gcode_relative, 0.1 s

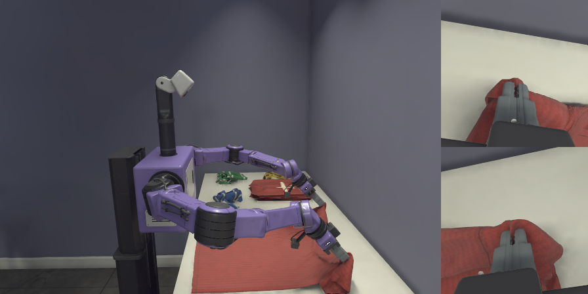R 641 -246 910, 67 8 -74, 5 -100 -6, 3. L 693 153 920, 67 -10 -74, -7 -100 6, 3. Base. Camera 290 -1090 1456, -3 98 -21, 100 3 -3

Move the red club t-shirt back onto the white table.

T1 G91 G1 X7.5 Y-3.6 Z-1.8 A0.4 B0.2 C2.2 S0.6
T2 G91 G1 X5.7 Y4.0 Z-2.5 A-0.3 B0.0 C-1.6 S1.0
